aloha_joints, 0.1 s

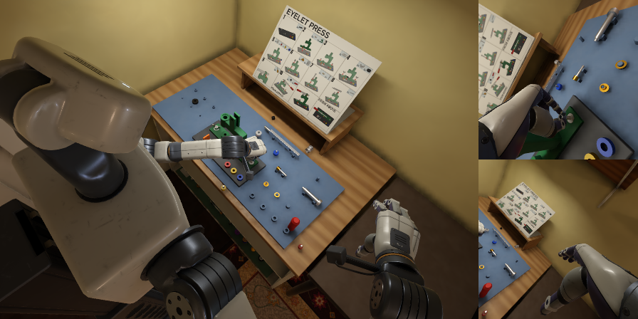R joints -38 69 63 134 86 -61 8, 420 -361 400, 32 12 -94, 88 32 35, 96, tips 15 -12 123, 21 106 124, 4 106 125, -13 107 122, -28 104 102. L joints 17 13 -44 108 -8 -83 25, 506 63 77, 10 24 -97, -96 28 -3, 3, tips 15 -34 124, 16 -59 126, 7 -45 63, -10 -43 56, -22 -42 51. Torso joints 746. Base. Camera 71 -275 961, 38 36 -86, 74 -67 5
[0.305, 0.224, -0.764, 1.878, -0.148, -1.447, 0.429, 0.03, 0.015, -0.034, 0.124, 0.016, -0.059, 0.126, 0.007, -0.045, 0.063, -0.010, -0.043, 0.056, -0.022, -0.042, 0.051, -0.659, 1.197, 1.095, 2.342, 1.500, -1.069, 0.142, 1.00, 0.015, -0.012, 0.123, 0.021, 0.106, 0.124, 0.004, 0.106, 0.125, -0.013, 0.107, 0.122, -0.028, 0.104, 0.102, 0.746, 0.000, 0.000, 0.000]

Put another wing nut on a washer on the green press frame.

[0.302, 0.224, -0.765, 1.878, -0.151, -1.443, 0.431, 0.00, 0.016, -0.040, 0.122, 0.017, -0.052, 0.123, 0.007, -0.044, 0.065, -0.010, -0.043, 0.057, -0.022, -0.042, 0.051, -0.659, 1.197, 1.094, 2.342, 1.500, -1.068, 0.142, 1.00, 0.015, -0.012, 0.123, 0.021, 0.106, 0.124, 0.004, 0.106, 0.125, -0.013, 0.107, 0.122, -0.028, 0.104, 0.102, 0.746, 0.000, 0.000, 0.000]
